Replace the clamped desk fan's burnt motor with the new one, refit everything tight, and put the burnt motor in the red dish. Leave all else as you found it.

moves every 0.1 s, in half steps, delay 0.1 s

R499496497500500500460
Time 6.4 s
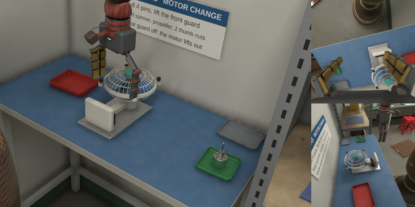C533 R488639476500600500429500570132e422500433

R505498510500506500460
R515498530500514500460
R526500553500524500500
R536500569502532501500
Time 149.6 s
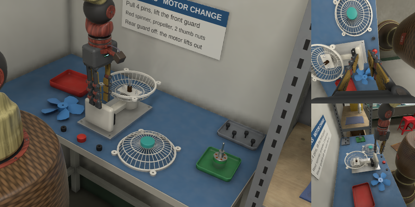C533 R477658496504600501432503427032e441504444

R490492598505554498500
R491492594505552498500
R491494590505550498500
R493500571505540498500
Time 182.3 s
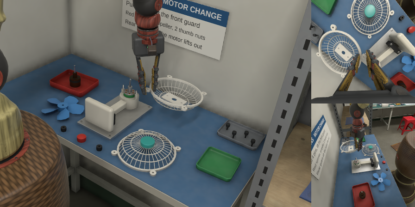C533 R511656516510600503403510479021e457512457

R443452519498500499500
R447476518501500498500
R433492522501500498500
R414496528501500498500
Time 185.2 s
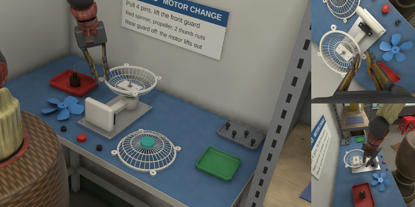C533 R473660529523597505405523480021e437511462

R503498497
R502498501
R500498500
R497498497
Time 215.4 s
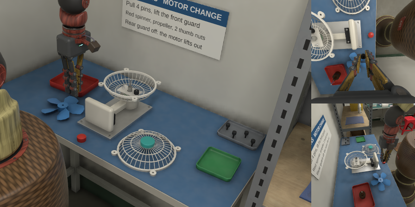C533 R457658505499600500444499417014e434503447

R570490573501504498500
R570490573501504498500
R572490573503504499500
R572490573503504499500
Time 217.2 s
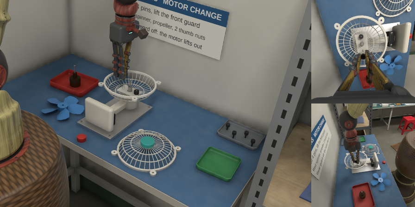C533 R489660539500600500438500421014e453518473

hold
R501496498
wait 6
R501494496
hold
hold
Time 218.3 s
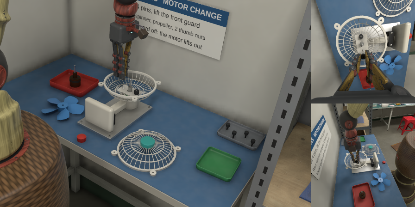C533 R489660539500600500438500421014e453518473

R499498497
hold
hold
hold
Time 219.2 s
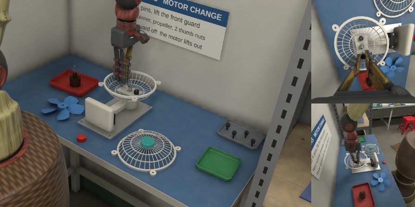C533 R491664538499600500438499421014e455519474

R501512496
hold
hold
hold
R499504497
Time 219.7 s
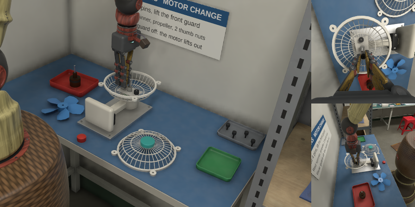C533 R491667538500600500438500421014e456521475

R499510497500500500511
hold
hold
hold
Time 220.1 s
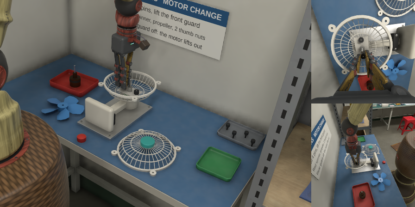C533 R491669538500600500438500421014e456522476

hold
hold
hold
R491496495
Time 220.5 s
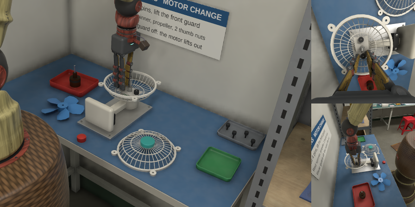C533 R491669538500600500438500421026e456522476

R483494494
R496494488
R517496481
R532496486500500500500
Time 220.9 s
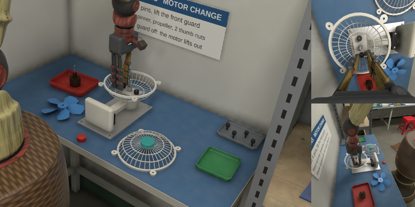C533 R490669537500600500438500421026e455521475

R534496499
R500496523
R464498532
R463496517
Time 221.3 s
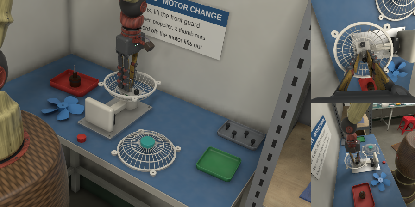C533 R494669537499600500438499421026e458523476

R479496487
R504496470
R523496470
R535496484
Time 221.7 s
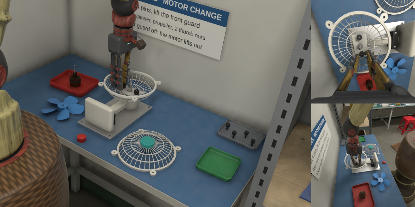C533 R489669537500600500438500421026e455521475

R532496500
R498496525
R464498532
R463496515
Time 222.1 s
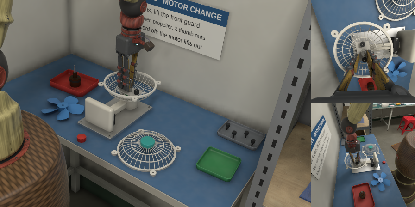C533 R494669537499600500438499421026e458523476

R481496487
R504496470
R523496470
R533498484
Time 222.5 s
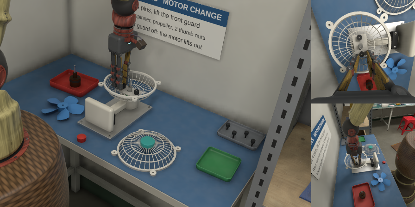C533 R490669537500600500438500421026e455521475

R531498502
R498496525
R464496532
R463496515
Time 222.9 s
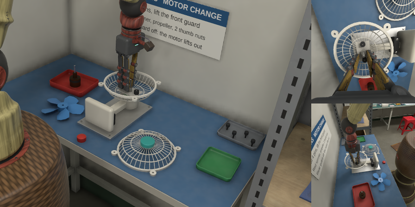C533 R494669537499600500438499421026e458523476

R481496487
R504496470
R523496470
R533496484
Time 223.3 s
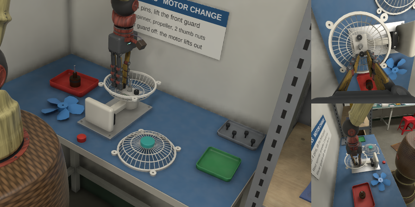C533 R490669537500600500438500421026e455521475

R531498502
R498496525
R464498532
R463496515
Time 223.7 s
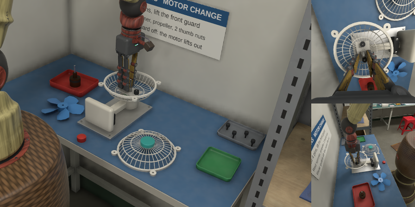C533 R494669537499600500438499421026e458523476

R482496485
R504496470
R522496472
R532496486
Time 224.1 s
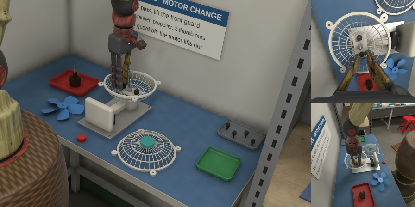C533 R490669537500600500438501421026e455521475

R532498500
R499496523
R464498532
R463496517
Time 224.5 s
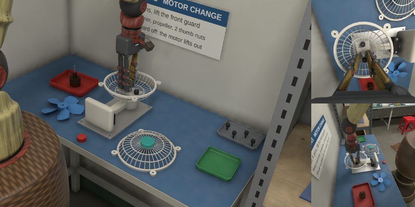C533 R494669537499600500438499421026e458523476

R479496487
R504496470
R521496469
R515496480
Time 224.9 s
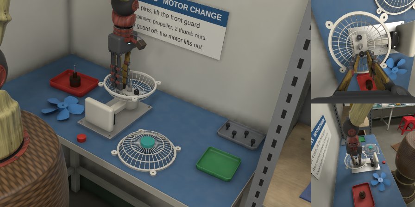C533 R490669537500600500438500421026e455522475

R504498489
hold
hold
R515498501
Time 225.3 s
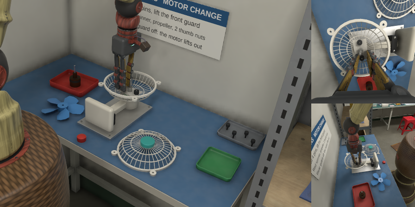C533 R492669535500600501438501421026e456521474

R525498506
R500496523
R466496531
R463496517
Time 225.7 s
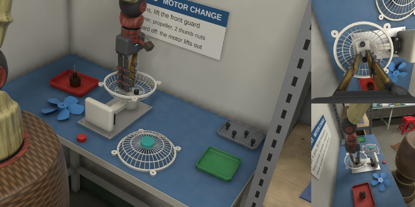C533 R494669537499600500438499421026e458523476

R479496487
R502496469
R522496472
R533496484
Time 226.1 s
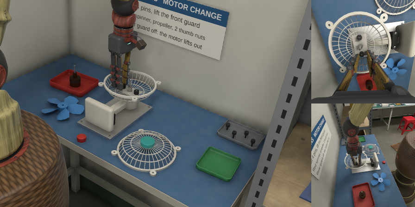C533 R490669537500600500438501421026e455521475

R532496500
R500496525
R466498533
R463498517
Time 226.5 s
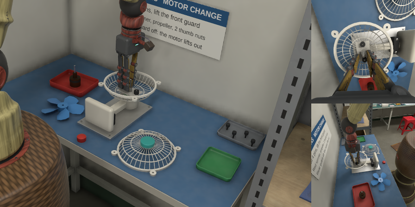C533 R494669537499600500438499421026e458523476

R479496487
R504496470
R523496470
R533496484
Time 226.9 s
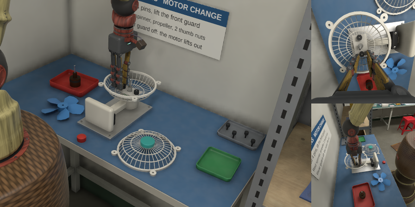C533 R490669537500600500438500421026e455522475

R531498502
R498496525
R464498532
R463496517
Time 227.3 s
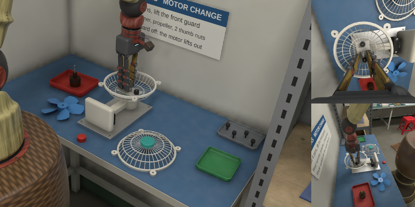C533 R494669537499600500438499421026e458523476

R479496487
R504496470
R523496470
R533496484
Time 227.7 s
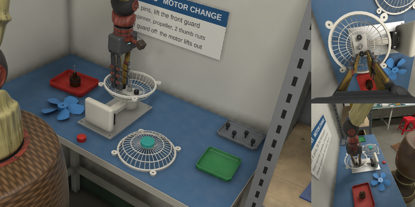C533 R490669537500600500438501421026e455522475

R532498500
R500496525
R464498532
R463496517
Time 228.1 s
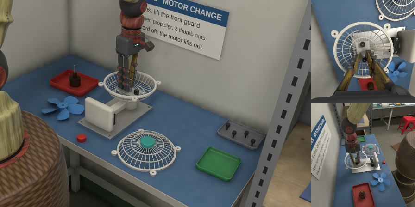C533 R494669537499600500438499421026e458523476

R479496487
R504496470
R523496470
R533496484
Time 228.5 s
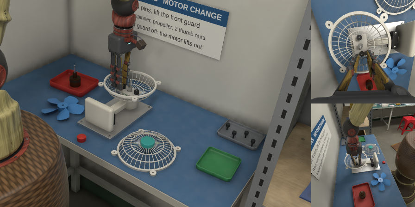C533 R490669537500600500438500421026e455522475

R531496502
R500496525
R464498532
R463496515
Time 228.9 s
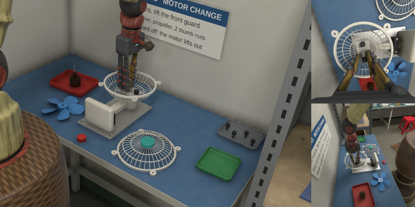C533 R494669537499600500438499421026e458523476

R479496487
R504496470
R522496472
R533498484
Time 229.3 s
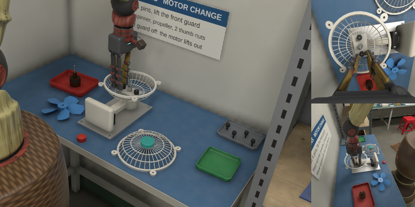C533 R490669537500600500438501421026e455522475

R532498500
R500496523
R466498533
R473498518
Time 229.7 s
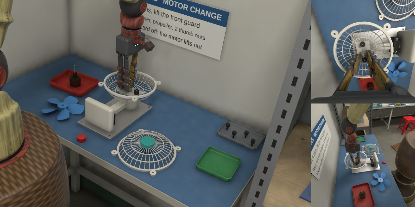C533 R494669537499600500438499421026e458523476

R494500492
R506500483502500501474
hold
hold
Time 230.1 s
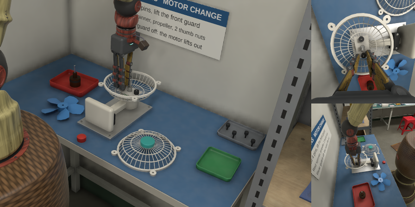C533 R491670538500600500439500421026e456523476

hold
hold
hold
hold
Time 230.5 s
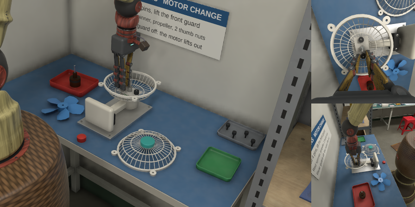C533 R491670538500600500439500421016e456523476

hold
hold
hold
hold
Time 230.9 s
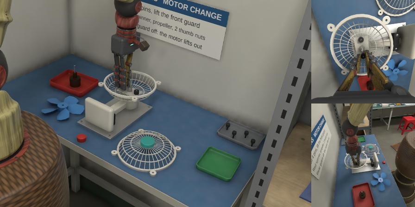C533 R491670538500600500438500421015e456523476

hold
R501496496500526500500
R501496496500554500500
R501496498500566500500
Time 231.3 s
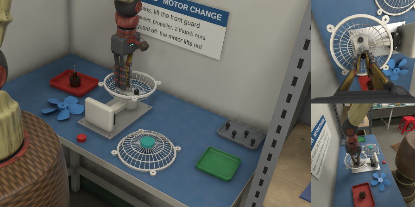C533 R491670538500600500433500426015e457523476

R499496497501562498500
R499496497500540500500
hold
hold
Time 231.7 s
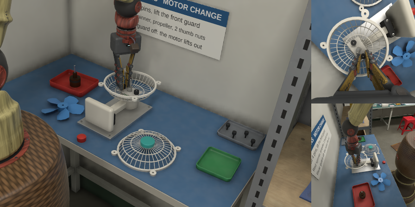C533 R491670538500600500409500458014e456523476

hold
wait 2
R501496498500528500500
R499496497500550500500
R499496497500540500500
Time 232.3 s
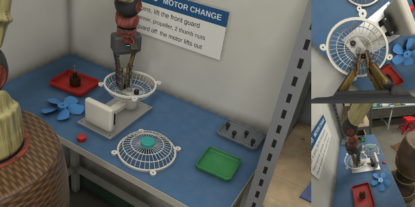C533 R491670538500600500406500466014e456523476

hold
hold
hold
hold
hold
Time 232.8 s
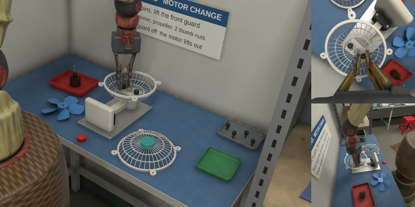C533 R491670538500600500402500482014e456523476

hold
R501496498502502501511
hold
hold
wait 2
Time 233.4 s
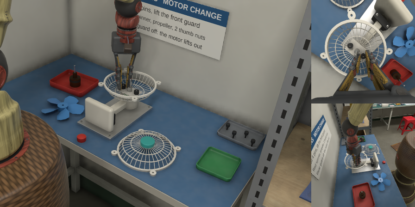C533 R491669538500600500402500483020e456523476

R499498497500500500500
R499496496500478500500
R499496496500440500500
R499496497500412500500
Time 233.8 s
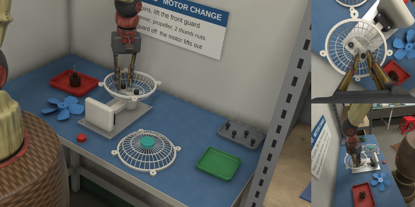C533 R491669538500600500404500471025e456523476

R499498497500402500500
R501498498500424500500
R501496498502464501500
hold
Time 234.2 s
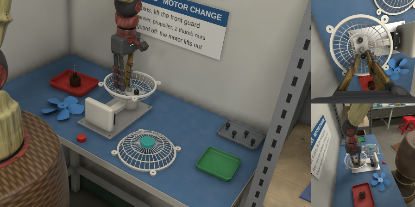C533 R491670538500600500437500422025e456523476

R499496496500500500500
R499498496500500500474
hold
R501496498
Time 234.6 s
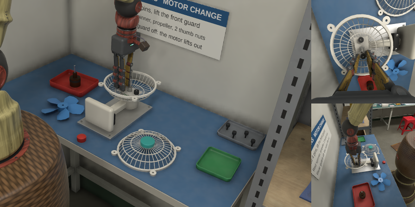C533 R491670538500600500438500421025e456523476

hold
hold
hold
hold
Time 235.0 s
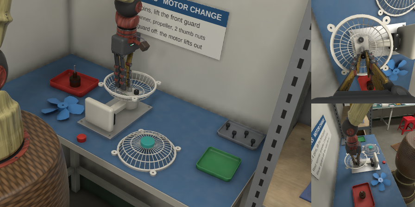C533 R491670538500600500438500421015e457523476

hold
hold
hold
R501496498500514500500
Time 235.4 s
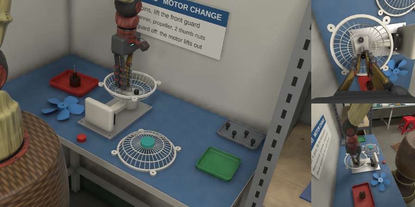C533 R491670538500600500438500421014e457523476

R501496498500540500500
R499496497500560500500
R499496497501568498500
R499496497500554500500
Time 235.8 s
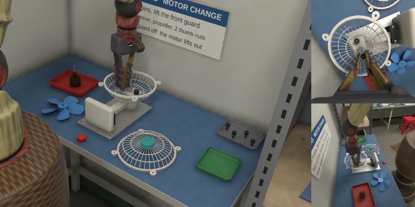C533 R491670538500600500417500444015e457523476

R498496499500528500500
hold
hold
hold
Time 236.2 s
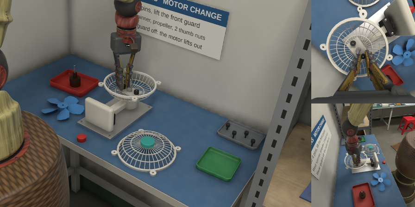C533 R491670538500600500408500460014e456523476

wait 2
R500496500502526501500
R500496500502548501500
R501496498502538501500
hold
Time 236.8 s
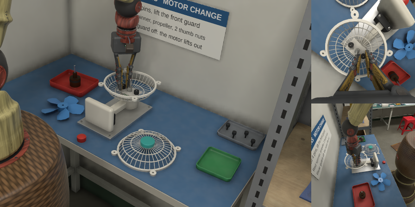C533 R491670538500600500402500479014e456523476

R499496497500504500500
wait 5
R501496498500502500511
hold
hold
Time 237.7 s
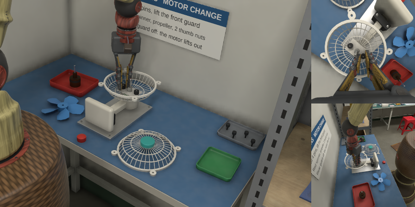C533 R491670538500600500402500482014e456523476

hold
hold
hold
R499484497
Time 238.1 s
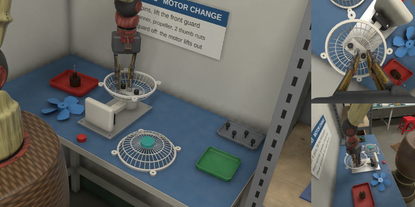C533 R491669538500600500401500483025e456523476

R499462497
R501440496502488501500
R508432490500470500500
R513444487500450500500
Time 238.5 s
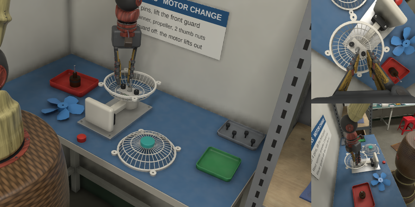C533 R491663538500600500402500480025e455519473

R517468487500434500500
R520488486500426500500
R520496486500422500500
R520496484500422500500
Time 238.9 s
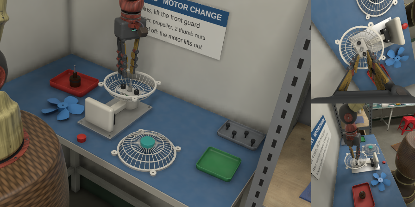C533 R495655535500600500421500439025e454515469

R518496483500422500500
R518496483500422500500
R518498483500422500500
R520506486500422500500
